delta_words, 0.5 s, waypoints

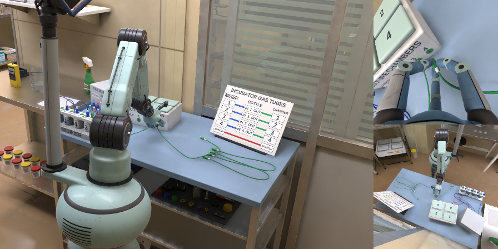R -102 826 1793, 30 69 66, 8 67 -74, 8, tips 0 -14 145, 9 4 145, -11 6 146. Base. Camera 897, 2 42 91, 100 -5 0

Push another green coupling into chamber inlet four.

R left 8 down 23 away 7 tipaway 13 cw 9 open 1t500516491i474491482m526486481
